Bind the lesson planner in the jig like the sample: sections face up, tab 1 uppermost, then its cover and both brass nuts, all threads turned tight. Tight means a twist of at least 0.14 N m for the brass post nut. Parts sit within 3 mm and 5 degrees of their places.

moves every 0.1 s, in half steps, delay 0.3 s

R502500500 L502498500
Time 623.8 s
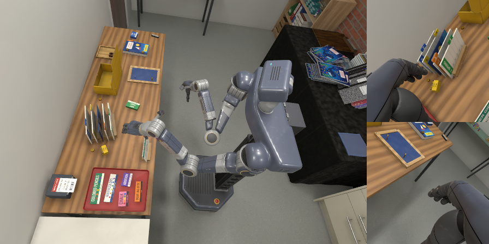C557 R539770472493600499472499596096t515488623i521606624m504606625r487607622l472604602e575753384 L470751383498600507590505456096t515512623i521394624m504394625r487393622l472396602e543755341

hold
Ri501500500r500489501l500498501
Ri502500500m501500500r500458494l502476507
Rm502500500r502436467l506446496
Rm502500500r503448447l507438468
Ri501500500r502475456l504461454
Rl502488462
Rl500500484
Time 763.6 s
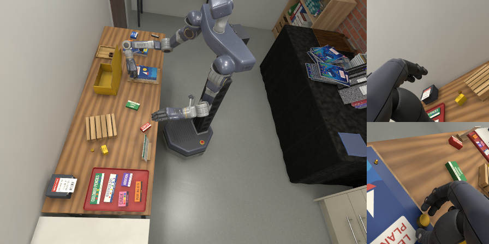C557 R442820551500600499535499407029t515525624i524569625m506569625r490540566l479539559e504766584 L502752408443582494582557508096t515512623i521394624m504394625r487393622l472396602e574782455

Rt500505500m500496500
Rt500504500i500496500m500496500
Rt500504500m500497500
Rt500503499i499499500m500499500
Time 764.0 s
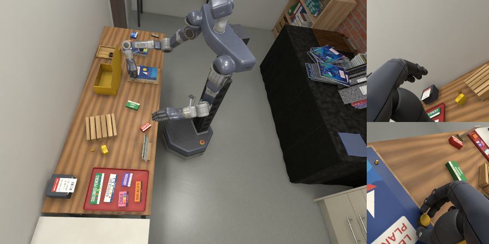C557 R442820551500600500535500406020t515528624i524563625m506563625r490540566l479539559e504766584 L502752408443582494582557508096t515512623i521394624m504394625r487393622l472396602e574782455

Rt500506498i499495499m500497499r500501498l500500498
Rt501508497r500500497
R502500498500502500500i499495498m500496498l501500497
R502498498500518500500t501509497i499494498m499495498r500500497e515506507
R502498498502538500500t500509498r500500497l501501498
R502500498502566500500i499495499m500497499l500500498
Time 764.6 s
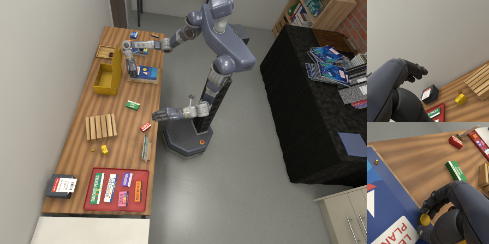C557 R442820551500600500535500406015t515531624i524561625m507561625r490540564l479539558e504766584 L502752408443582494582557508096t515512623i521394624m504394625r487393622l472396602e574782455

R502500498500590500500t501509498r500500497l500500498
R502500498500602500500t502510498l500500498
R502500498500604500500t503512497i499495498m500497499r500501497l500501498
R502500498502604500500t504513496i499494498m500496498l500501498
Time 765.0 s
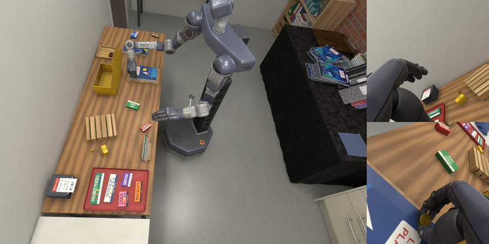C557 R442820551500600500507500400014t514531624i524559625m506560624r490540561l479540555e512770584 L502751408443582494582557508096t515512623i521394624m504394625r487393622l472396602e574782455

R503502496502604498500t504514496r500501498l500501498
R503502496500600498500m500495498r500501498
R503500496502596500500l500501499
R503502496502590500500r500501499
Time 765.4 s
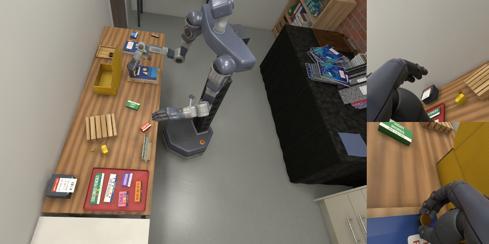C557 R442820552500600500435500424013t513531624i524559625m506560624r490541558l478541553e532780572 L502751408443582494582557508096t515512623i521394624m504394625r487393622l472396602e574782455

R503502496502586500500
R503502496502584498500
R503502496502584498500
R502502498502586498500t505513496r499501499
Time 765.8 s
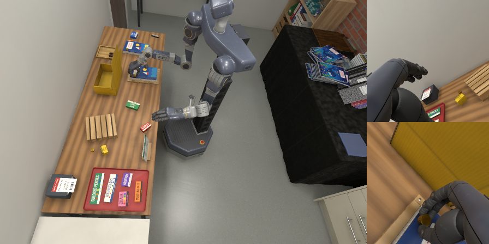C557 R442820552500600499401500487013t513532624i524559625m507560624r490542556l478542551e544782561 L502752408443582494582557508096t515512623i521394624m504394625r487393622l472396602e574782455

R502502498502594498500e421492531
R502502498502600498500
R502502500503604496500
R500502500503600496500
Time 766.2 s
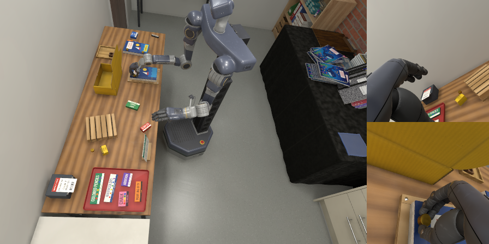C557 R442820551499600499412500548013t514532624i524559625m507560624r490542556l478542551e540782563 L502751408443582494582557508096t515512623i521394624m504394625r487393622l472396602e574782455

R502500500503566496500
hold
R502500500500504498500
hold
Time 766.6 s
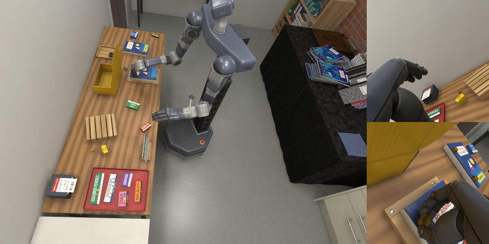C557 R442820551499600500469500595013t514532624i524559625m507560624r490543556l478542551e519778565 L502752408443582494582557508096t515512623i521394624m504394625r487393622l472396602e574782455

Rt504513496i498493497
hold
hold
hold
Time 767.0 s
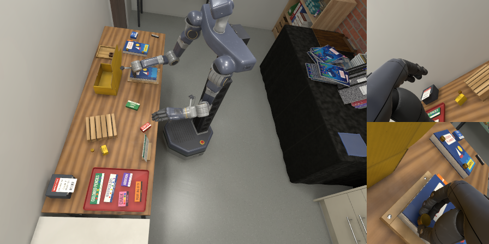C557 R442820551499600500480500598013t515532624i524559625m507560624r490543556l478542551e516777563 L502751408443582494582557508096t515512623i521394624m504394625r487393622l472396602e574782455

R502502500
hold
hold
R502502500500496500500t502507498i499496499m500498499
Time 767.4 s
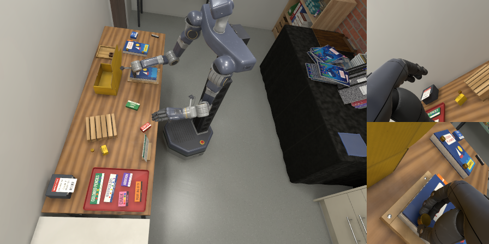C557 R442820551500600500480500598013t515532624i524560625m507560624r490543556l478542551e516777563 L502752408443582494582557508096t515512623i521394624m504394625r487393622l472396602e574782455

R502502500500490500500t500501500i500499500m500499500
R502502500498478500500t500499500i500501500m500501500
R502502500498462500500t500497500i500503500m500503500
R502502500498434500500t500497500i500504500m500504500
R502502498498408500500t500495500i500506500m500506500r500499502l500499501
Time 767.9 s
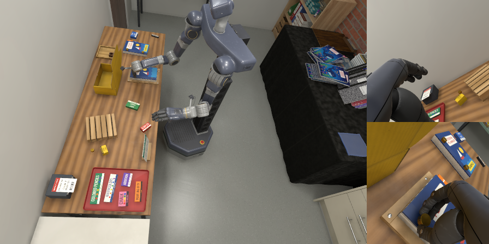C557 R442820551500600500476500597014t515531624i524560625m507560624r490543556l478542551e517777564 L502752408443582494582557508096t515512623i521394624m504394625r487393622l472396602e574782455

R503502496498400502500t500496500i500508501m500505501r500499504l501498503
R503502496500402502500t500498500i500508501m500504501r500498507l501498506
R502500498500408502500i500507501l500500504
R500500498500410502500m500502500r500500503l500500502
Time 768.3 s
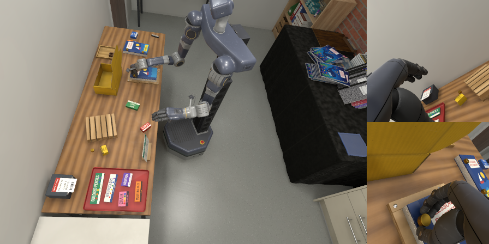C557 R442820551501600499436501577021t515527624i524563624m507564624r490542556l478542551e530781566 L502752408443582494582557508096t515512623i521394624m504394625r487393622l472396602e574782455

R500502500500412502500m500502500r500500502l500500502
R500500500498412502500m500501500r500500502
R502500500498412502500e477498524
R502500502498406502500i500500501r500500502l501500501
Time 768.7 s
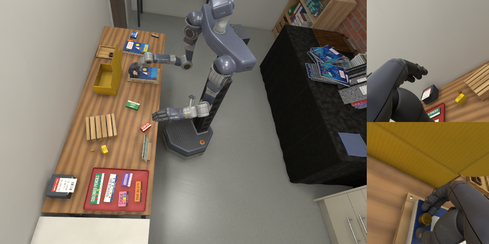C557 R443820551500600500402500517029t515525624i523571625m506568625r490541563l478540556e544782561 L502752408443582494582557508096t515512623i521394624m504394625r487393622l472396602e574782455

R501500504500400500500i500498500l501500501
R502500502500396500500t500503500m500499500l501499501
R502500502498396502500t500507499i500496499m500496499r500500499l500500499
R502500502498396502500t500509498i500496499m500496499r500500497l500500497
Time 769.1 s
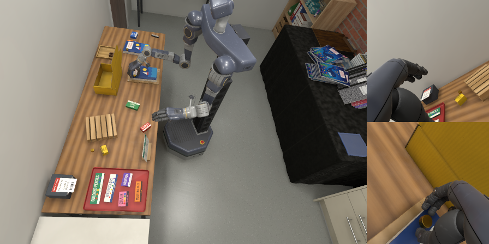C557 R442820551500600500412500452030t516525624i524572626m506569625r490541565l478540558e540782566 L502752408443582494582557508096t515512623i521394624m504394625r487393622l472396602e574782455

R502500502500396500500t499497500i500499500m500501500r500500501l500500501
R500498502500396500500t498493501m500503501
R498498500498404500500t497492501r500500502l500500502
R500498500498440500500t497494501
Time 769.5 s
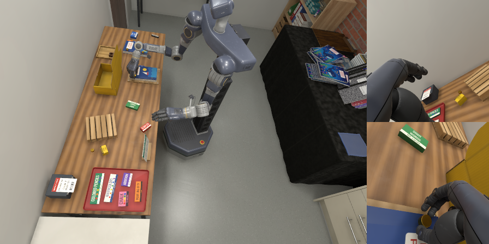C557 R442820551499600500470500404022t517530623i524568625m506566624r490540564l478540558e523776580 L502751408443582494582557508096t515512623i521394624m504394625r487393622l472396602e574782455

R502498500500478500500e476482506
Rl501500500
hold
Rt500504500i500496500m500496500
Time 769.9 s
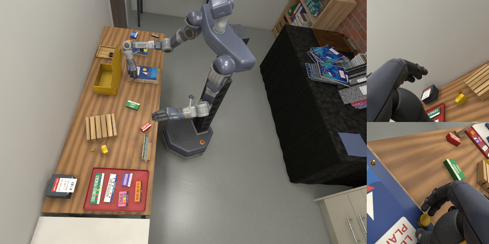C557 R442820551500600500534500406029t515524624i524569625m506568625r490540566l478539559e504766585 L502752408443582494582557508096t515512623i521394624m504394625r487393622l472396602e574782455

Rt501512500i500495500m500495500
Ri500495500m500495500
Rt501506500i500495500m500495500
Rt501501499i500495500m500495500
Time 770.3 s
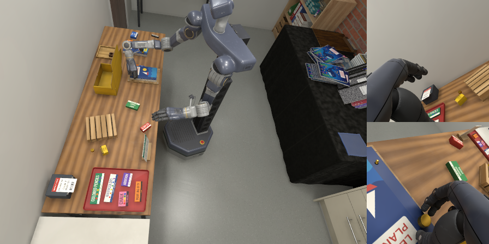C557 R442820551500600500535500406030t514523625i524568625m506568625r490540566l479539559e504765585 L502751408443582494582557508096t515512623i521394624m504394625r487393622l472396602e574782455

Rt501506498i500499499m500499499
Rt501512497i499498499m500498498r500500498l500500498
Rt502517495i499496498m499496497r500500497
R502500500500502500500l501500497
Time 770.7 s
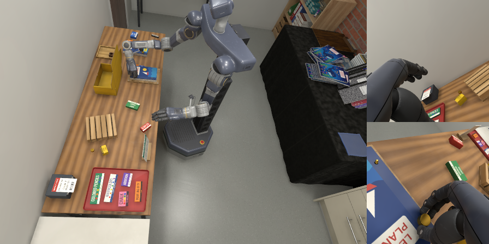C557 R442820551500600500535500406017t514530625i524561626m506562626r490540566l479539559e504765585 L502751408443582494582557508096t515512623i521394624m504394625r487393622l472396602e574782455

R502500498500518500500m500494498r500500497
R503500496500538500500t501513496i499494498m500494498r500500497l501501498
R505500497500566500500l500500498
R505500495500590500500r500500497l500500498
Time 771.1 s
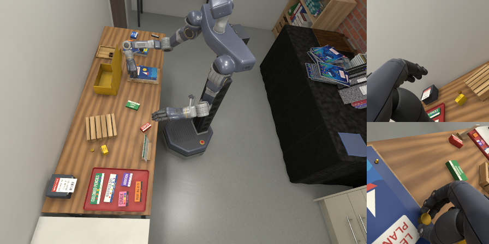C557 R442820551500600500533500406014t515533624i524562625m506562624r490540563l479539557e504765585 L502751408443582494582557508096t515512623i521394624m504394625r487393622l472396602e574782455

R503502494500604500500
R501502494500606500500t505514496r500501497l500501498
R501502494500606500500
R501502494500606500500
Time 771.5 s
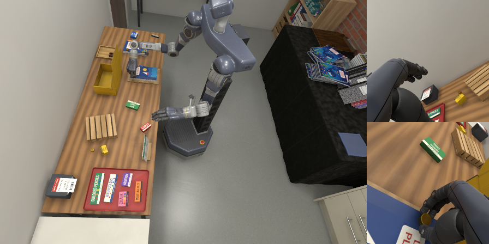C557 R442820551500600500480500402013t512533624i524561624m506561624r490540560l479540554e517773583 L502751408443582494582557508096t515512623i521394624m504394625r487393622l472396602e574782455

R501502494500602500500t506514496i499496499r500501498l500501498
R501502494500598500500
R501504496502592500500
R501504496502588500500t507514496r499501499
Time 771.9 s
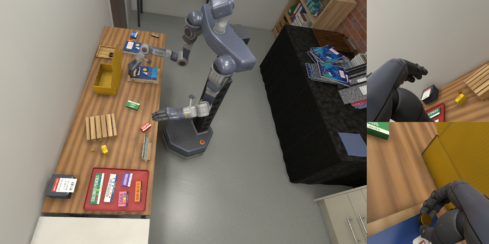C557 R442820551500600500416500445013t512533624i523560624m506561624r490541558l478541553e537781569 L502751408443582494582557508096t515512623i521394624m504394625r487393622l472396602e574782455

R501504496500586500500
R502504498500586500500
R502504498502588500500
R500504498502594500500
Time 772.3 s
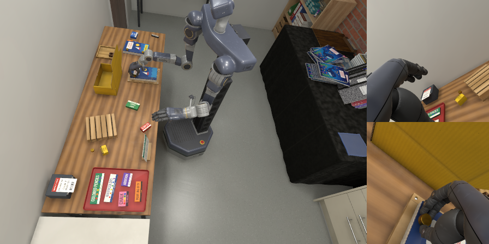C557 R442820551500600500400500510013t511533624i523561625m506561624r490542556l478542551e545782561 L502751408443582494582557508096t515512623i521394624m504394625r487393622l472396602e574782455

R500504498502602498500
R500504500502606498500
R502504500502602500500t507513496i499494498r500501500
R502502500502566500500
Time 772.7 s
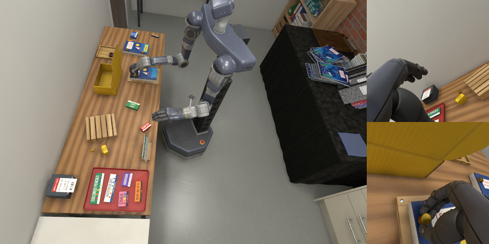C557 R442820550500600499428500570013t513534624i524561625m506562624r489542556l478542551e536782565 L502751408443582494582557508096t515512623i521394624m504394625r487393622l472396602e574782455

R502502500500526498500
hold
hold
R502502500500496500500t502511497i499496499m500496498
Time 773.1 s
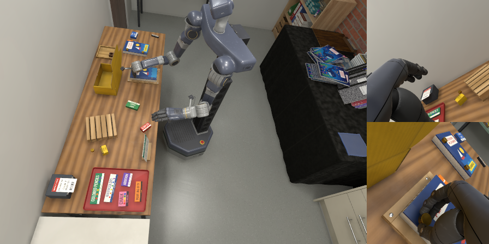C557 R442820550499600500479499598013t515533624i524561624m506562624r490543556l478542551e517777563 L502752408443582494582557508096t515512623i521394624m504394625r487393622l472396602e574782455

R502502500500490500500t500504499i499498500m500499500
R502502500498478500500t499499500i500501500m500501500
R502502500498462500500t500498500i500502500m500502500
R502504500498434500500t500497500i500503500m500504500
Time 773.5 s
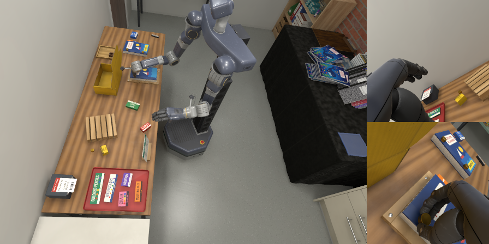C557 R442820550499600500478499597013t516533624i524561625m506561624r490543556l478542551e516777563 L502752408443582494582557508096t515512623i521394624m504394625r487393622l472396602e574782455

R502504498498408500500t500496500i500504500m500504500
R503502496498400500500t499494500i500507501m500505501r500500503l500499501
R503502496500402500500t498495500i501508501r500499504l501498505
R502502500500408502500t497496500i501507501r501496505l500499504
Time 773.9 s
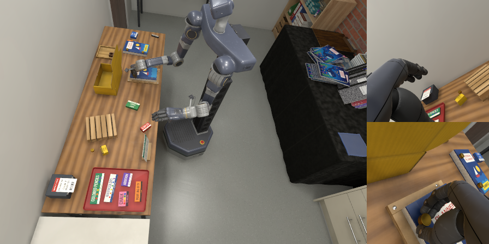C557 R442820550500600499443500582019t517529624i523563624m506564624r490543556l478542551e525780565 L502752408443582494582557508096t515512623i521394624m504394625r487393622l472396602e574782455

R502502500498410502500t499499500i501506501m501502501r500498506l500499503
R500502500498412502500m501502500r500500504l501498503
R500502500500412502500t500501500r500501503l501498503
R502502500500410502500r500500502
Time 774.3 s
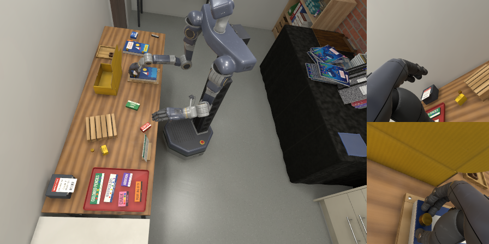C557 R443820550500600500403500526030t515524625i524570625m506568625r490540561l478540555e542782562 L502751408443582494582557508096t515512623i521394624m504394625r487393622l472396602e574782455

R502502500498406500500e457496541
R502500502498400500500t499501500r500499501l500501502
R501500506498396502500t499506499i499497500m500498500l500501501
R499500504498394502500t500510498i499494499m500496499r500500497l501501499
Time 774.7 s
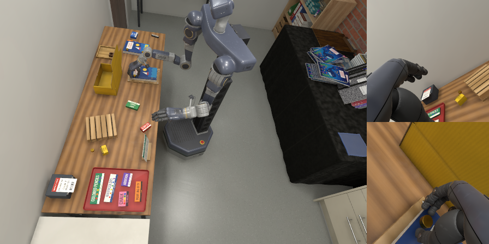C557 R443820550500600500408500461031t516525624i524573626m507569625r490541565l479538558e543782562 L502752408443582494582557508096t515512623i521394624m504394625r487393622l472396602e574782455

R500500502498394502500t500510498i499493499m500495499l501501497
R500500502498396502500t499506498i500496499
R500500502498396502500t497494501i500501500m500503501r500500502l500500502e396442543
R498498500498402502500t495491501r500500502l500500502
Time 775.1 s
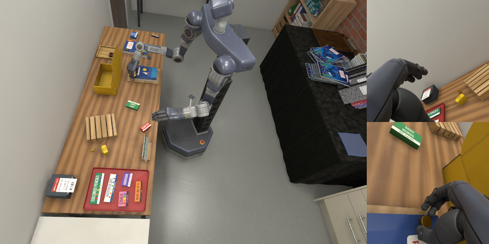C557 R443820551500600501461501408023t517530624i523569625m507566624r490540564l479539558e528779575 L502751408443582494582557508096t515512623i521394624m504394625r487393622l472396602e574782455

R496498499498438500500t494490502i500502501r500500502
Rt495493501r500500502l500500501
R504500503500496500500
R504500503t496496500r500500501
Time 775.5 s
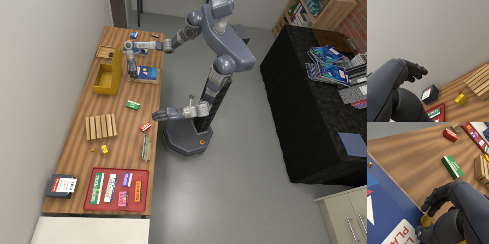C557 R442820551500600500531500405027t516526624i523569625m507568625r490540565l479539558e507768584 L502751408443582494582557508096t515512623i521394624m504394625r487393622l472396602e574782455

Rt499503500i500495500m500496500
Rt501506500i500494500m500495500
Rt502511500i500494500
Rt502507500i500494500m500495500
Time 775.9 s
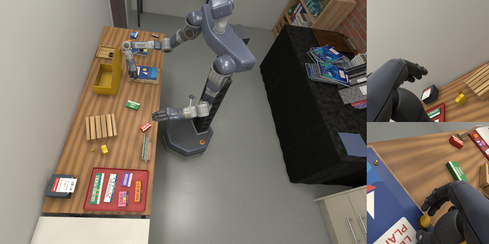C557 R442820551500600500535500406031t513523624i523569626m507568625r490540566l479539559e504766584 L502751408443582494582557508096t515512623i521394624m504394625r487393622l472396602e574782455

Rt501506499m500495500
Rt501503499i500498499m499500500
Rt501508498i500497499m500499499r500500499l500500499
Rt502514496i499495498m500497498r500500497l500500497
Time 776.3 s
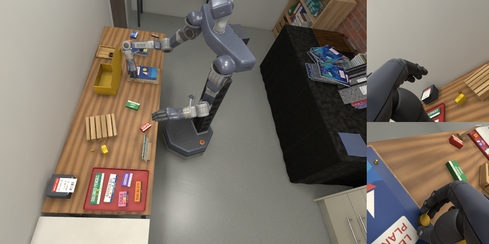C557 R442820551500600500535500406018t514529625i524562626m507562625r490540566l479539559e504766584 L502752408443582494582557508096t515512623i521394624m504394625r487393622l472396602e574782455

R502500498500502500500t502516496i499494498m500495498l501500497
R502500498500518500500i499493498m500494498r500500497
R504500499500538500500r500500497l501501498
R505502497500566500500t502514496l500500498
R503502496500592500500t504514496r500500497l500500498
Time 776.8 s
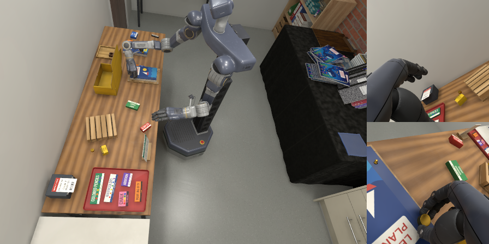C557 R442820551500600500533500406014t515532624i524560625m506561624r490540563l479539557e504766584 L502751408443582494582557508096t515512623i521394624m504394625r487393622l472396602e574782455

R503502496500604500500r500500497l500500498
R503504496500606500500
R503504494500606500500t506514496r500501497l500501498
R503504494500606500500
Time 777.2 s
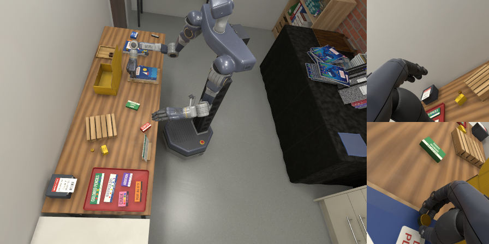C557 R442820551500600501479501402013t512532624i524559625m507560625r490540560l479539554e517774582 L502751408443582494582557508096t515512623i521394624m504394625r487393622l472396602e574782455

R503504496500602500500t508515496m499495498
R503504496500598500500
R503504496500592500500t509515496r499501499l500501499
R503504496500588500500
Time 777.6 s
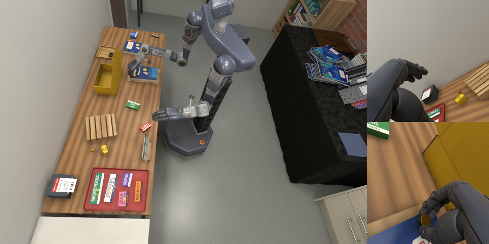C557 R442820551500600500416500445013t511532624i524559625m507560625r490541557l479540552e536781568 L502751408443582494582557508096t515512623i521394624m504394625r487393622l472396602e574782455

R503506496500586500500
R503506496502588500500r500502499
R503506496502590498500
R502506498500596498500
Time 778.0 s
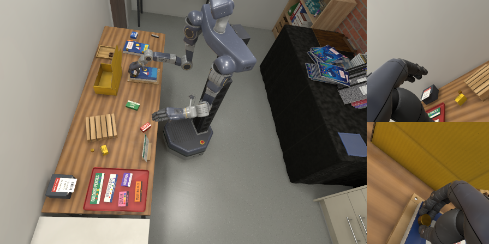C557 R442820551500600500400500509012t512532624i524559625m506560625r490541556l478541551e545782561 L502752408443582494582557508096t515512623i521394624m504394625r487393622l472396602e574782455

R502506500500602500500
R502506500502606500500
R504504501502602498500
R504504499502566498500
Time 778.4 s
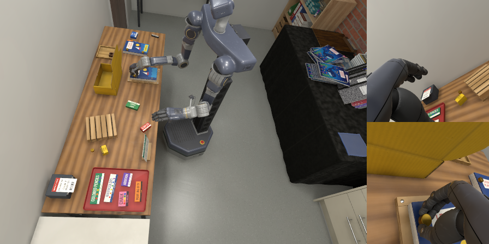C557 R442820550500600499429500570012t515533624i524559625m506562625r490543556l478542551e535782564 L502752408443582494582557508096t515512623i521394624m504394625r487393622l472396602e574782455

R504504499500526498500
Rt504513496m500493497
hold
Rt502510497i498494498m500494498
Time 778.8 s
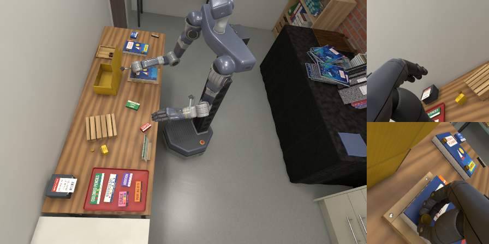C557 R442820550499600501479499598012t516533624i524560625m506561625r490543556l478542551e517778562 L502752408443582494582557508096t515512623i521394624m504394625r487393622l472396602e574782455

R502504500498498498500t500504499i499498499m500498499
R502504500498492498500t500499500i500501500m500501500
R504504501498478500500t500498500i500502500m500502500
R504504499498464500500t500497500i500503500m500504500
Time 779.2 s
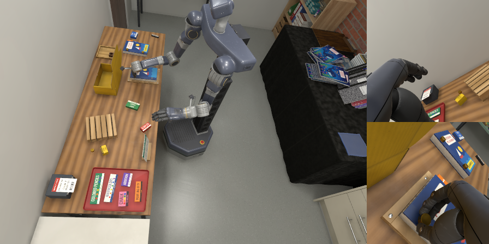C557 R442820550499600500479499598012t517533624i524560625m506561625r490543556l478542551e516777562 L502752408443582494582557508096t515512623i521394624m504394625r487393622l472396602e574782455

R502504498498436500500t500496500i500505500m500505500
R502504498498412500500t499494500i500508500m500507500r500499502l501498502
R504504499498402500500i500508501r500498506l501498505
R502504498498402500500t499497500i500508501m501504501r500498504l500499504
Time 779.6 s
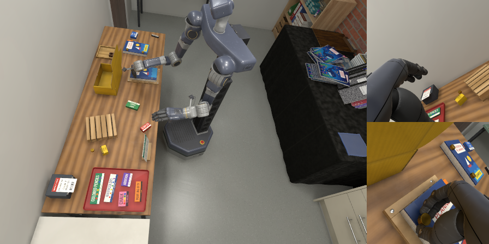C557 R442820550500600500459500591018t517530625i524563625m506564625r490543556l478542551e521779563 L502752408443582494582557508096t515512623i521394624m504394625r487393622l472396602e574782455

R500502498498406502500t498499500m501503501r500497504l500499503
R500502498498410502500m501501501r500498504l500500502
R500502498498412502500
R502502502498412502500i501501501l500500502
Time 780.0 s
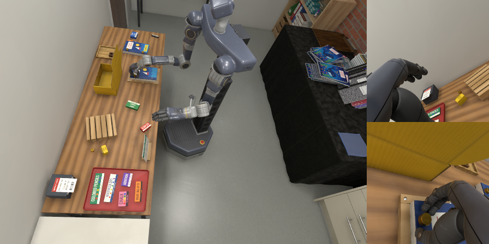C557 R443820550501600500409501543030t516525625i523570625m506570625r490541560l478540555e539782563 L502751408443582494581557508096t515512623i521394624m504394625r487393622l472396602e574782455

R502502502498412502500i501500501r500501502
R502502502500406502500i501499501l500500502e461496535
R502502500500400500500i500498500
R501502504498396500500i500497499
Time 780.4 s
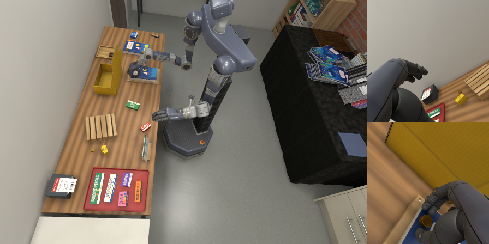C557 R442820550500600500402500479031t515524625i524572626m507570625r490539564l478539557e544782561 L502752408443582494582557508096t515512623i521394624m504394625r487393622l472396602e574782455

R502502502496394499500r500500501l501500501
R502502502498396502500
R502502502498396502500
R499502504498396500500t497499500m500499500
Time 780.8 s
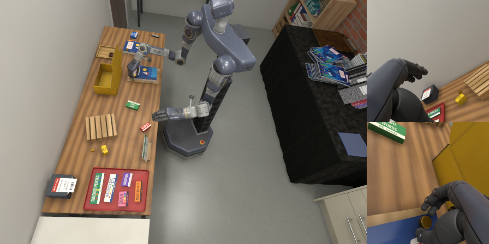C557 R442820550500600501442501418029t516525625i524570626m507569625r490540565l478539559e533781570 L502751408443582494582557508096t515512623i521394624m504394625r487393622l472396602e574782455

R499502504498400500500
R499500504498434502500t496498500
R500500502498474502500t496497500
Rt496497500
